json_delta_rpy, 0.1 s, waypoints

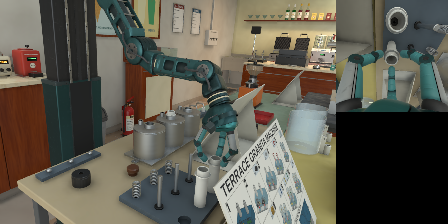R 611 -53 925, 0 0 -100, -92 39 0, 46, tips 0 -31 153, 27 16 152, -27 16 152. Base. Camera 834 -655 1246, -53 80 -29, 82 56 5

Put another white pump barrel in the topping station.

{"arm": {"position": {"x": 0.0, "y": 0.5, "z": -0.6}, "rotation": {"roll": 0.0, "pitch": -0.1, "yaw": 0.0}, "thumb": {"thumb_x": 0.0, "thumb_y": 2.5, "thumb_z": 0.0}, "index": {"index_x": -1.4, "index_y": -0.8, "index_z": 0.5}, "middle": {"middle_x": 1.4, "middle_y": -1.0, "middle_z": 0.5}}}
